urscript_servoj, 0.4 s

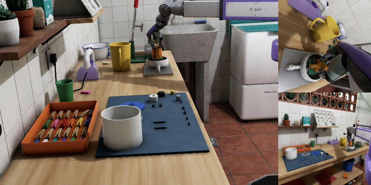R joints 61 90 159 -18 -59 5, 358 -668 145, -27 -5 -96, 39 -92 -7, 20, tips 13 29 122, 24 64 123, 6 64 122, -8 28 66, -17 31 57. Torso joints 687. Base. Camera 1371 894 513, -47 -82 -32, -86 51 -6
servoj([1.0723, 1.5754, 0.159, -0.3205, -1.0213, 0.0912])
rq_move(199)
set_thumb([0.013, 0.029, 0.122])
set_index([0.024, 0.064, 0.123])
set_middle([0.006, 0.064, 0.122])
set_ring([-0.008, 0.028, 0.066])
set_little([-0.017, 0.031, 0.057])
set_torso([0.687])
set_base([0.000, 0.000, 0.0000])

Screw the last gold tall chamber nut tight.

servoj([1.1576, 1.5753, 0.149, 0.1058, -0.9559, -0.6683])
rq_move(202)
set_thumb([0.014, 0.030, 0.121])
set_index([0.024, 0.065, 0.123])
set_ring([-0.008, 0.028, 0.067])
set_base([0.000, 0.000, 0.0002])
